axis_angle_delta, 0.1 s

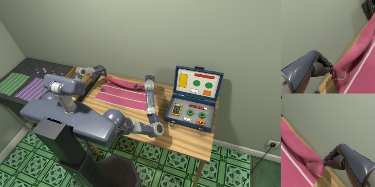R 652 -173 138, 35 14 -92, 86 34 38, 0, tips 13 42 126, 23 49 125, 5 51 125, -10 43 56, -22 42 51. L 651 233 139, 34 -17 -93, -82 43 -38, 0, tips 16 -44 125, 26 -50 126, 6 -45 124, -10 -43 56, -22 -42 51. Base. Camera -367 -630 1250, 60 32 -74, 37 -93 -10

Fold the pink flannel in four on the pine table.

right position: -4.0 -0.1 -2.9; rotation: -0.37 0.90 0.21 2.2; gripper: 0.0; thumb: 0.5 3.6 -1.6; index: -0.4 -1.5 -0.6; middle: 0.0 -1.5 -0.9; ring: 0.0 0.0 0.0; little: 0.0 0.0 0.0
left position: -4.0 -0.1 -2.9; rotation: 0.42 0.90 -0.08 1.7; thumb: 0.4 -3.3 -1.6; index: -0.7 1.7 -0.8; middle: -0.2 1.1 -0.8; ring: 0.0 0.0 0.0; little: 0.1 0.1 0.1
base: 0.0 0.0 0.0
